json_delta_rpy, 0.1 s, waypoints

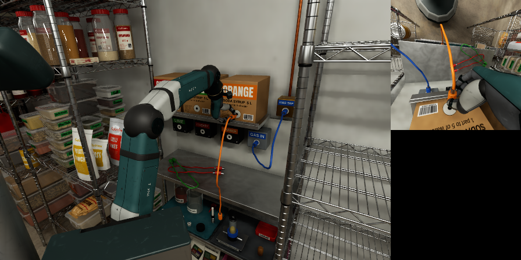R 424 -455 1215, 21 -87 -46, 31 50 -81, 14, tips 14 33 124, 23 62 126, 6 61 124. Base. Camera -401 -64 1513, 90 -24 -37, -28 -96 -4

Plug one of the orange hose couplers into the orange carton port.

{"arm": {"position": {"x": 2.7, "y": -5.0, "z": 0.0}, "rotation": {"roll": 0.0, "pitch": -0.3, "yaw": 0.0}, "grip": 0.00, "thumb": {"thumb_x": 1.7, "thumb_y": 18.0, "thumb_z": -6.0}, "index": {"index_x": -2.3, "index_y": -14.6, "index_z": -5.4}, "middle": {"middle_x": -0.1, "middle_y": -6.3, "middle_z": -3.0}}, "base": {"forward": 0.2, "left": 0.0, "turn_left": -0.1}}
